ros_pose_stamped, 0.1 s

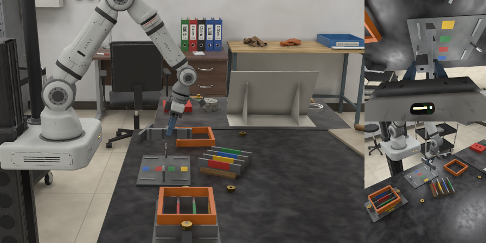R 448 88 136, -29 -2 -96, 6 -100 0, 44. Base. Camera 543 -1612 719, -3 95 -31, 100 3 1
pose: {position: {x: 0.4483, y: 0.0879, z: 0.1364}, orientation: {x: 0.988, y: 0.029, z: -0.149, w: 0.007}}
gripper: {position: 0.0439}
base: {forward: 0.0000, left: 0.0000, turn_left: 0.000}

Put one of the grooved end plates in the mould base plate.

pose: {position: {x: 0.4407, y: 0.1027, z: 0.1193}, orientation: {x: 0.988, y: 0.008, z: -0.153, w: 0.001}}
gripper: {position: 0.0339}
